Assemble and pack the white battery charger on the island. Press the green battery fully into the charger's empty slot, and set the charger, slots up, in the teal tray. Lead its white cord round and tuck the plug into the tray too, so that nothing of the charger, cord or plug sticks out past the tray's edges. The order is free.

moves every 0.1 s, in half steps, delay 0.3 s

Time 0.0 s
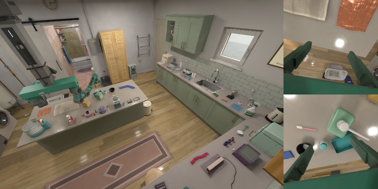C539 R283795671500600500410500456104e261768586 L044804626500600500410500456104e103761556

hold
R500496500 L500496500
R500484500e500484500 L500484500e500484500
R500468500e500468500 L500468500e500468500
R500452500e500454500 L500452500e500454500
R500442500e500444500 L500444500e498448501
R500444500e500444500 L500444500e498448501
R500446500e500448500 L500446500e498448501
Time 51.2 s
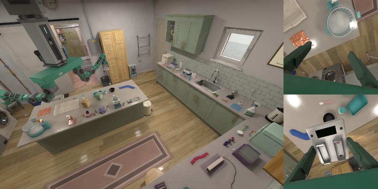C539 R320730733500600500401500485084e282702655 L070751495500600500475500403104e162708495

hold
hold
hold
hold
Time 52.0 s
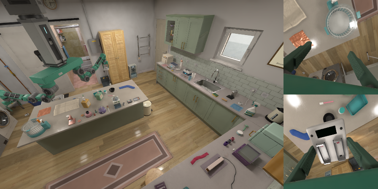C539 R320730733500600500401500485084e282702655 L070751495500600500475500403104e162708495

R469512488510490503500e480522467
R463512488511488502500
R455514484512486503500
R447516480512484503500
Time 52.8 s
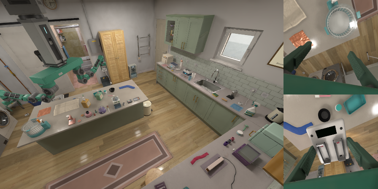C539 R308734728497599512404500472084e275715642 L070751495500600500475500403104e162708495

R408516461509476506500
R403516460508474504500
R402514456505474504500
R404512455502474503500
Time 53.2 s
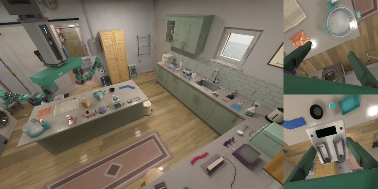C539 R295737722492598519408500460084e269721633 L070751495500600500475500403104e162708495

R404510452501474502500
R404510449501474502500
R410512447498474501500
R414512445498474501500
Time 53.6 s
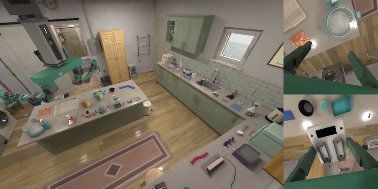C539 R274740711485597521418500443084e262727617 L070751495500600500475500403104e162708495

R416510441498474501500
R416510435498474501500
R422512429498474501500
R426512425498476501500
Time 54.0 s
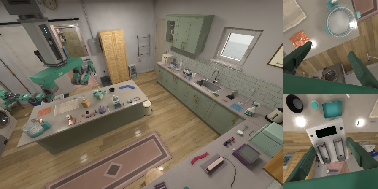C539 R258742702483597519428500431084e260729609 L070751495500600500475500403104e162708495

R436510421498478501500
R443510418499480498500
R454512419498480497500
R461516422496482498500
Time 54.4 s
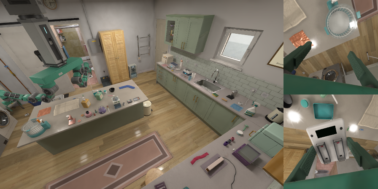C539 R244744688480597516441500420084e261731596 L070751495500600500475500403104e162708495

R470518427496484498500
R476520431496486495500
R482522439496488495500
R486524445496490495500
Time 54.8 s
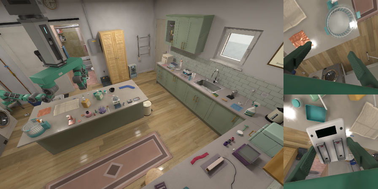C539 R234747671479597512452501412084e265733584 L070751495500600500475500403104e162708495

R492524453496494495500
R497524460496496495500
R500522470498498497500
R502522476498498497500
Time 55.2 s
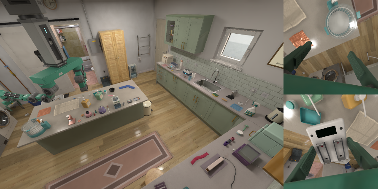C539 R231751657482598508460500408084e274735575 L070751495500600500475500403104e162708495

R501520484496500495500
R500518493
R502514499498500497500
R503512500499500496500
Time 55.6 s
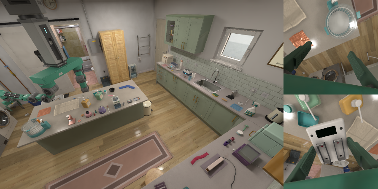C539 R231755652484599507461500408084e278736572 L070751495500600500475500403104e162708495

R500508500
R500508500
R500508500499500498500
R500508500
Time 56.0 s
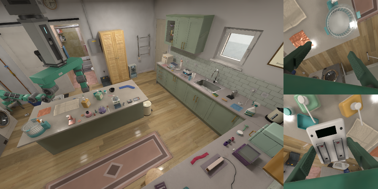C539 R231759651488599505461500408084e280736572 L070751495500600500475500403104e162708495

R498506501
R500506500
R500502500
hold
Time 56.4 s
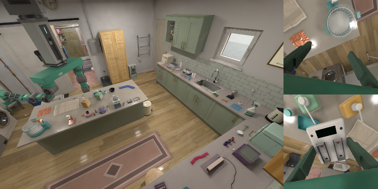C539 R231760651489599505461500408084e280737573 L070751495500600500475500403104e162708495

hold
hold
hold
R495500506
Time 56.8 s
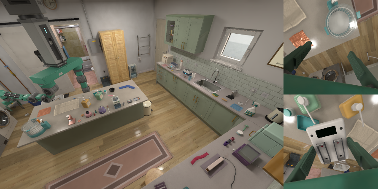C539 R231761651489599505461500408084e280737572 L070751495500600500475500403104e162708495

R488500517499500498500
R475498536
R464498552498498497500
R452502569499498496500
R445504576498496494500
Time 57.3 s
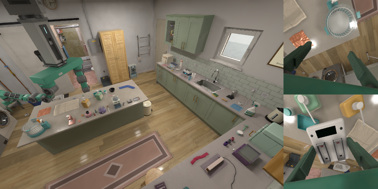C539 R229762654490599504461500408084e278738577 L070751495500600500475500403104e162708495

R444508579498496494500
R444510582498496494500e452492589 Le500502500
R447514582499494496500
R448518584499492496500
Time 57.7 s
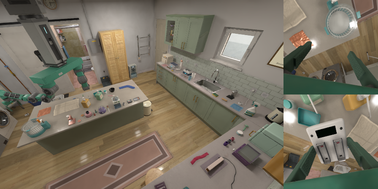C539 R220762666493600502463499407084e272739590 L070751495500600500475500403104e162708495

R451526582501492494500
R451530582501490494500
R453534580499490496500
R455538584499488498500
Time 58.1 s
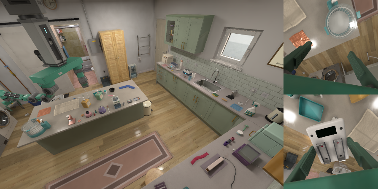C539 R208767684498600500468500405084e258738611 L070751495500600500475500403104e162708495

R458542581501488502500
R460548580503486500500
R463552580503484500500
R463554580501484502500
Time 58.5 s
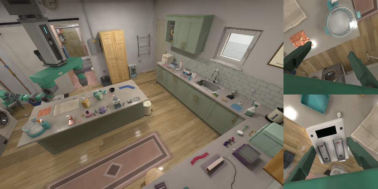C539 R199773697500600499474499403084e251739622 L070751495500600500475500403104e162708495

R467554580501484502500
R468554577501484502500
R473552570503484500500
R478546561503486500500
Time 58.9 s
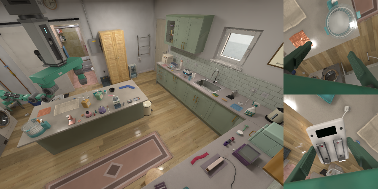C539 R191783712500600499484499401084e243740634 L070751495500600500475500403104e162708495

R485536544501490502500
R490522530501492502500
R495510514
hold
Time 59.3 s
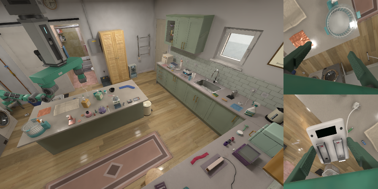C539 R186793725501600500494500400084e237738645 L070751495500600500475500403104e162708495

hold
hold
hold
R510504497500498500500
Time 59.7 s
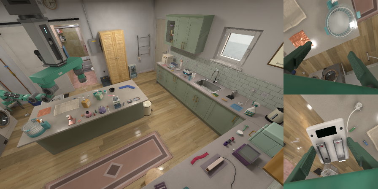C539 R185795727500600500497500400084e235737648 L070751495500600500475500403104e162708495

R524508492500494500500
R546516485500488500500
R563520478500482500500
R581528472500478500500
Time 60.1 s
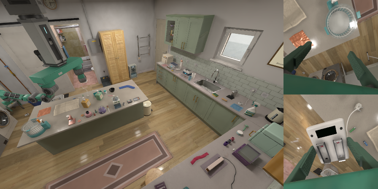C539 R186795727500600500498500400084e236737647 L070751495500600500475500403104e162708495

R588532467500476500500
R588532467500476500500
R588530467500476500500
R589532466499476498500
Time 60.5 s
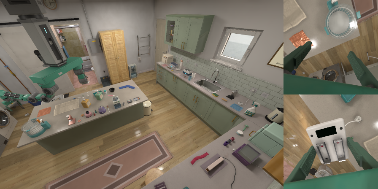C539 R199800723500600500510500401084e242742641 L070751495500600500475500403104e162708495

R588532464499476498500
R587530462499476498500
R584530462500478500500
R587530460500478500500
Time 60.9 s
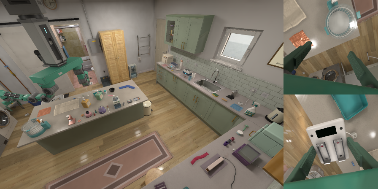C539 R217806717500600500527500404084e251747630 L070751495500600500475500403104e162708495

R587530460500478500500
R584528459500478500500
R583528458500478500500
R580526457500480497500
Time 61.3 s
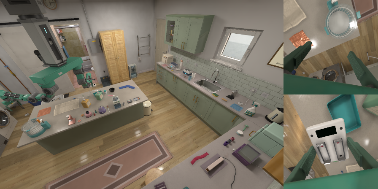C539 R236813709499600500543500410084e258750617 L070751495500600500475500403104e162708495

R574522462500482497500
R556516471499488498500
R536510481500492500500
R516504491
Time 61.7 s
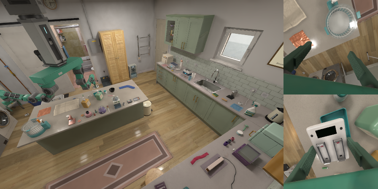C539 R252818701500600500556500417084e260750607 L070751495500600500475500403104e162708495

hold
hold
hold
R500504500 L500504500
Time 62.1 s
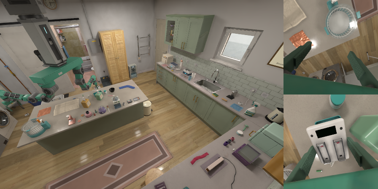C539 R257820699500600500559500419084e260750604 L070751495500600500475500403104e162708495

R500514500e501512502 L500514500e500514500
R500530500e501526502 L500532500e500530500
R500546500e500538503 L500548500e500544500
R500548500e501540502 L500550500e500546500
R500544500e500540500 L500544500e500542500
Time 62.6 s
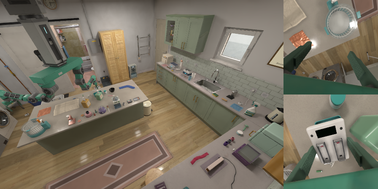C539 R257821699500600500559500419084e260751604 L070752495500600500475500403104e162709495

R500536500e500540500 L500538500e500538500
R500538500e500540500 L500538500e500540500
R500538503e501540502 L500538500e500540500
R500538500e501540502 L500538500e500538500
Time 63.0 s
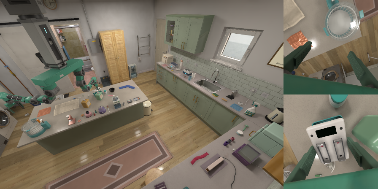C539 R257830699500600500558500419084e260758604 L070761495500600500475500403104e163717495

R500538500e500540500 L500540500e500538500
R500538500e500540500 L500538500e500540500
R500536500e500540500 L500536500e500540500
R500526500e500538500 L498528501e498534501
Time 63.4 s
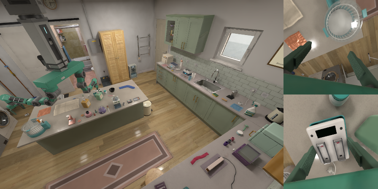C539 R257838699500600500559500419084e260766604 L070769495500600500475500403104e163725495

R500512500e500524500 Le498518501
hold
hold
hold
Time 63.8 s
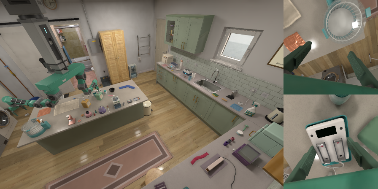C539 R257845699500600500559500419084e260774604 L070776495500600500475500403104e162733495

hold
R500502500
R498508501
R497518500
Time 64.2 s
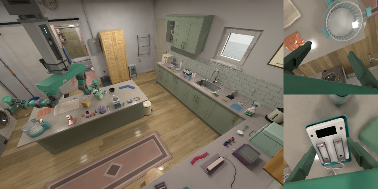C539 R257845699500600500559500419084e260775604 L070776495500600500475500403104e162733495

R497528500
R500534500
R501534502
R501536502
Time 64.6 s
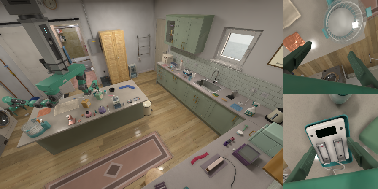C539 R257848698500600500558500419084e260776604 L070776495500600500475500403104e162733495

R500532500
R500528500
R500522500
R501516502
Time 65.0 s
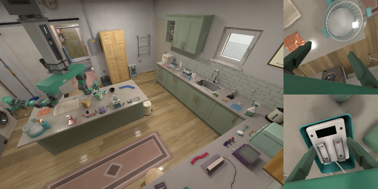C539 R257854699500600500559500419084e260776605 L070776495500600500475500403104e162733495

R501508502
R500504500
hold
hold
